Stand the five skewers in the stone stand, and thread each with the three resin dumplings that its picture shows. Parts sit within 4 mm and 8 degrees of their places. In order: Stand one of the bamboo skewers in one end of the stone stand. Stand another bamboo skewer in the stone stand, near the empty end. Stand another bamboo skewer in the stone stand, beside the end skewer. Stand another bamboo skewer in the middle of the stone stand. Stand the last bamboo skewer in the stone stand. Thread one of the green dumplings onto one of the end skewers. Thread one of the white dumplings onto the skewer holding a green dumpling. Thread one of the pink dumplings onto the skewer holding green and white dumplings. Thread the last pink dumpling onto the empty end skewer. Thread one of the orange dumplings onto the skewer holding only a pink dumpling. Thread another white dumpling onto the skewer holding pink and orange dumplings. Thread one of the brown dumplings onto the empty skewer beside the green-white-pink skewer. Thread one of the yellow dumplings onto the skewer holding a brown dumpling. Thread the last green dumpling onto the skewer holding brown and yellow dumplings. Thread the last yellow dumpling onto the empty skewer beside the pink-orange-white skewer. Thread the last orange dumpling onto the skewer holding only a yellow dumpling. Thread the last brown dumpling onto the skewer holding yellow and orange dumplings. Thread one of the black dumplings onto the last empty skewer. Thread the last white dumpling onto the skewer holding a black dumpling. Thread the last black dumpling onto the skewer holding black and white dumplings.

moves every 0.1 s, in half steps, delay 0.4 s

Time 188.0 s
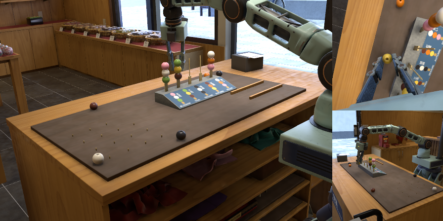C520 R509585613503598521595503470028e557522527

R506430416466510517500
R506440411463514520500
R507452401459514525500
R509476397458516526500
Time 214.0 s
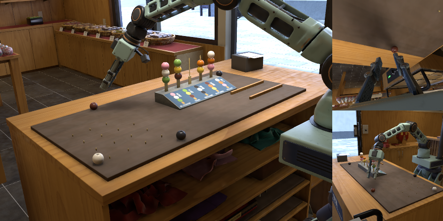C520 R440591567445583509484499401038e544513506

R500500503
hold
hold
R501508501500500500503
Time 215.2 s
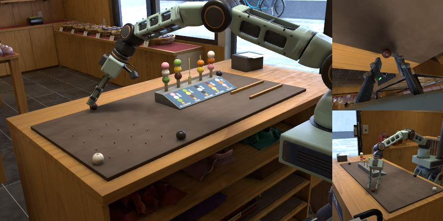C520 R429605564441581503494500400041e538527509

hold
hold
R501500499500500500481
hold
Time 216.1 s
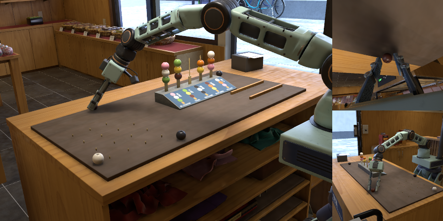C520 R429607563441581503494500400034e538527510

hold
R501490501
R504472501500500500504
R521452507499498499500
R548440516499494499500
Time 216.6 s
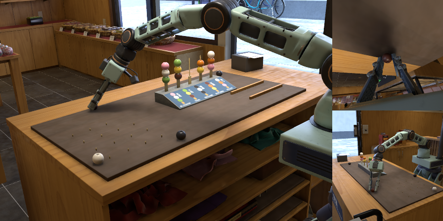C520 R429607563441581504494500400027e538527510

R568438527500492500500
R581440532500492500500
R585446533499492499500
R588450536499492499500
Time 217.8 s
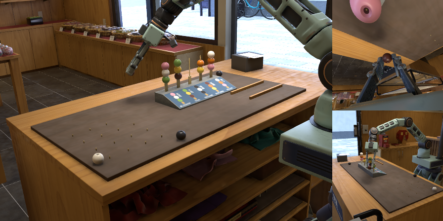C520 R467579580441581497505500400027e563501516

R593472548500496500500
R591478547499494499500
R592480546499494499500
R595486545500492500500
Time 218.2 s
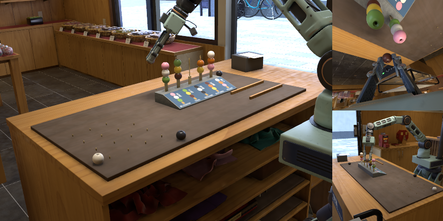C520 R486571590441581495508500400027e573497519

R597490541500492500500
R591496538500492500500
R574504530500492500500
R550510521500492500500
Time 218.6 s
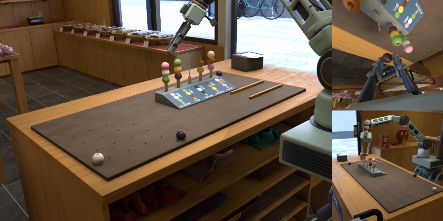C520 R506565600442581493512499401027e582498524

R526510511
hold
R500500500501500499500
hold
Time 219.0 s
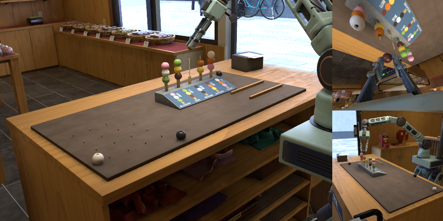C520 R526564608442581489518500402027e590501531

hold
R507502501
R514504503
R518508504
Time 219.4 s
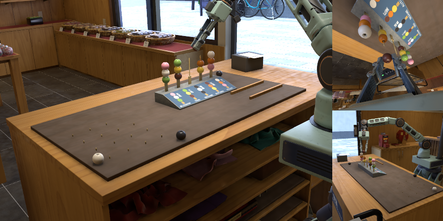C520 R529565610442581488520500402027e591503532

R516512504
R511518503
R506520500
R503520500
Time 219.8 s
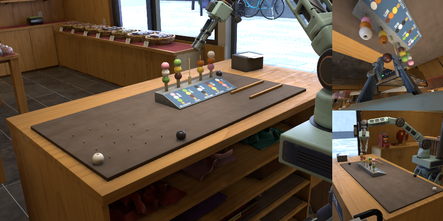C520 R531566610442581488520500402027e592503532

R500520500
R500522500
R500520500
R500516500
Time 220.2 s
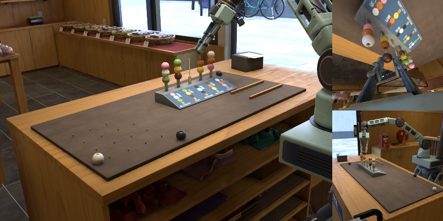C520 R534569611442581488520500402027e593503533

R500512500
R500508500
R500504500
hold
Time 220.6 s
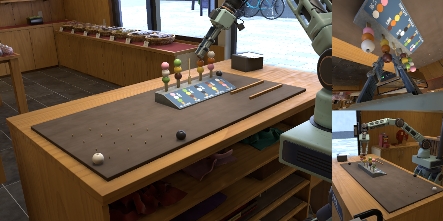C520 R534574610442581488520500402027e593504533

hold
R500504500500500500513
hold
hold
hold
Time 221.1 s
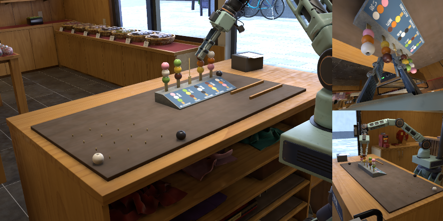C520 R534575610442581488520500402027e593504533

R500488500
R500470500
R496456493500498497500
R491448480504494493500
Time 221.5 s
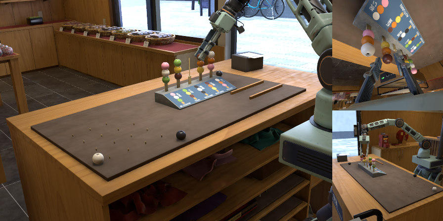C520 R534576610442581488520500402041e593504534

R483452458508488489500
R472462428511484483500
R464480411511482480500
R461494406514482480500e482442427
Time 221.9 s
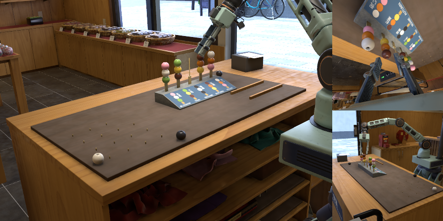C520 R534570610443581488520500402041e592503533

R462504404514480480500
R465510401511480480500
R463516400511482480500
R465520401512480479500
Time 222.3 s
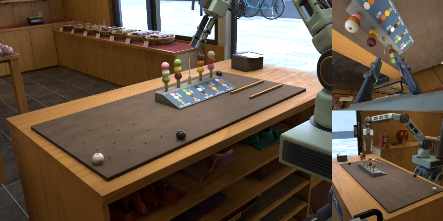C520 R527562596454588489531505405041e588491520

R468522401512480479500
R472528403511482480500
R475530403511482483500
R479532404511484483500
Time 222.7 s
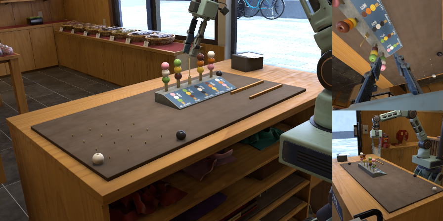C520 R518565572471595494547509412041e584480501

R483534403511484483500
R483536400510484484500
R486536400510486484500
R489536403510486484500
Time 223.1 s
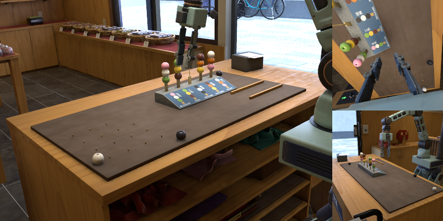C520 R513570553484599499559509420041e582476492

R490536404508486486500
R493538401507486487500
R493540404507488487500
R493542404508488486500
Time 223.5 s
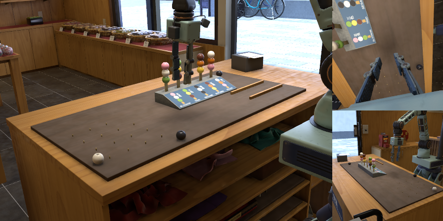C520 R509578532495600506569508428041e581474482

R495544408508488486500
R496544415507488487500
R496542435506490489500
R498534462504492493500
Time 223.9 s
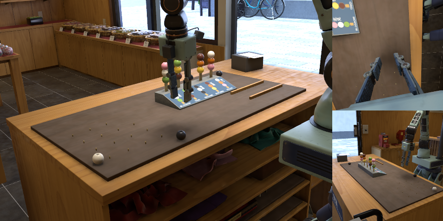C520 R507586510505599513576505436041e577474476

R500522480501494496500
R500508494
R500502500500500500500
hold
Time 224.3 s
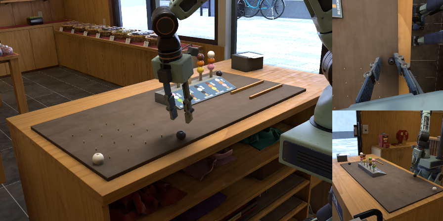C520 R506596492513597520582501443041e569477471

hold
R497508500
R497520500
R497528500
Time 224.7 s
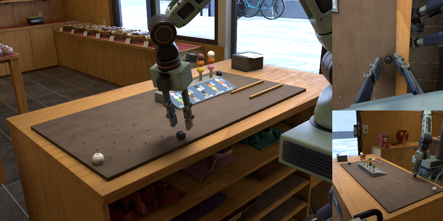C520 R506599490514597522583500445041e567478470

R500530500
R500528500
R500520500
R500512500
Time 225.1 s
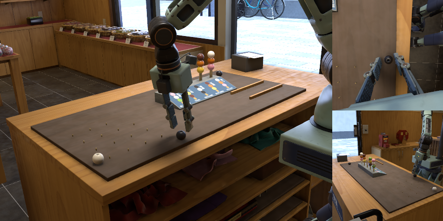C520 R506601490514597522583500445041e566479470

R500508500
hold
hold
hold
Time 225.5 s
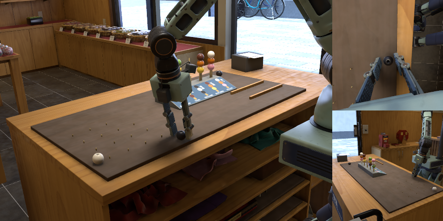C520 R506607490514597522583500445041e562481471

R500500500500500500482
hold
hold
hold
hold
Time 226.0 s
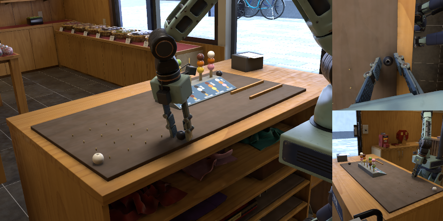C520 R506607490514597522583500445041e562481471

hold
R500498500500500500495
hold
R501490501
R501474504
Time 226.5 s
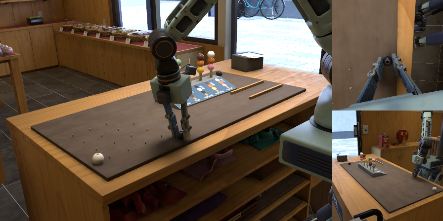C520 R506608490514597522583500445026e562481471

R503456523
R506444551
R509442573
R512442588
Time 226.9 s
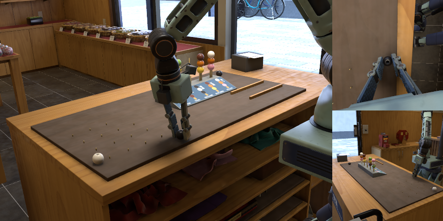C520 R506607490514597522583500445026e562481470

R514448592
R512454590
R514456595
R513456599
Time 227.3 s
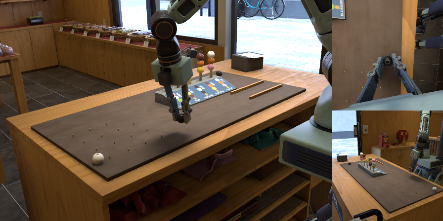C520 R507595500514597521583500445026e569477473

R513458599
R512462596
R511464595
R513464599
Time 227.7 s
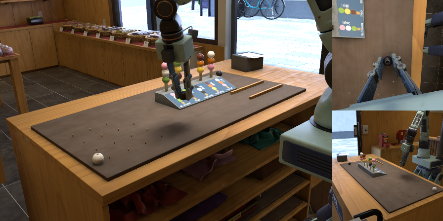C520 R510585520514597521583500445026e573476477

R513468602
R513472602
R513476602
R513478602
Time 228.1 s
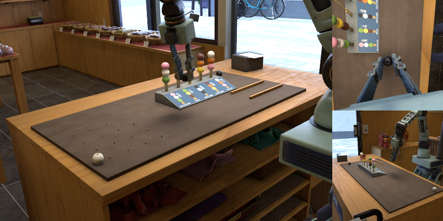C520 R513576541515597521583500445026e574477484

R514482606
R515484604
R514488603
R513492599
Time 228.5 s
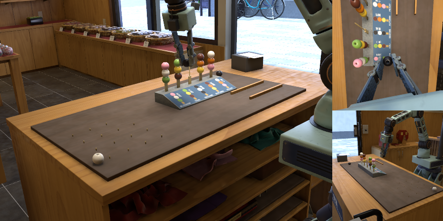C520 R516569564515597521583499445026e571482493

R509498582
R506504556
R502506530
R502504513
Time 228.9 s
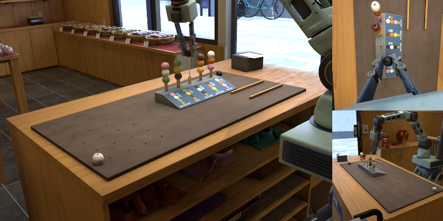C520 R519566587515597521583499445026e567490506

hold
hold
hold
R497506497
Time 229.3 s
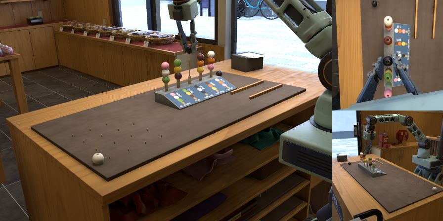C520 R521566600514597521583500445026e565499515

R496512496
R496516496
R499516499
R500520500
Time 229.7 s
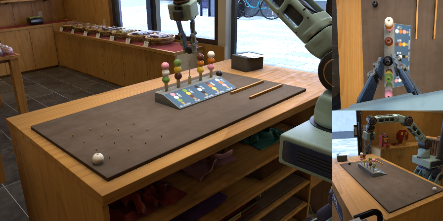C520 R521566600514597522583500445026e565499515

R500522500
R500528500
R500534500e504502507
R500542500
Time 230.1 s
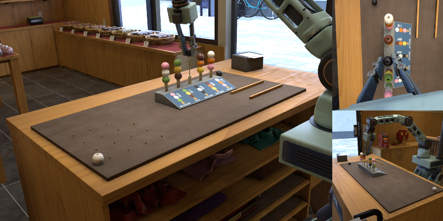C520 R520569599515597522583500445026e564499515

R500546500
R500544500
R500538500
R500532500
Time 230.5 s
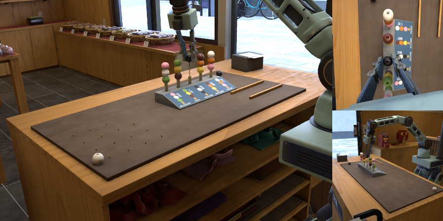C520 R520577600515597522583500444026e565500516

R500522500
R500514500
R500508500
R500506500
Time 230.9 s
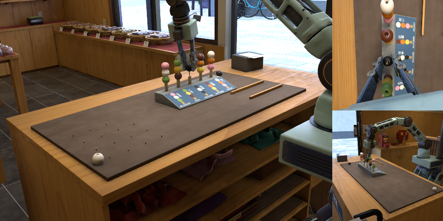C520 R520586599514597521583500445026e564501516

hold
hold
hold
R500500500500500500515
